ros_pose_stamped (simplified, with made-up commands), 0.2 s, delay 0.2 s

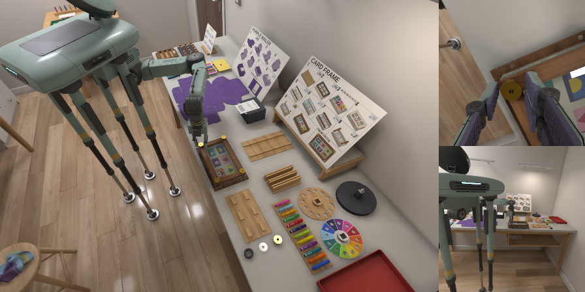R 117 -526 59, 0 0 -100, 53 -85 0, 32. Base. Camera -413 -1039 920, 51 38 -77, 56 -83 -4
pose: {position: {x: 0.1167, y: -0.5263, z: 0.0594}, orientation: {x: 0.961, y: 0.277, z: 0.000, w: 0.000}}
gripper: {position: 0.0317}
base: {forward: 0.0000, left: 0.0000, turn_left: 0.000}

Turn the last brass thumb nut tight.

pose: {position: {x: 0.1167, y: -0.5261, z: 0.0594}, orientation: {x: 0.720, y: 0.694, z: 0.000, w: 0.000}}
base: {forward: -0.0001, left: 0.0000, turn_left: 0.000}
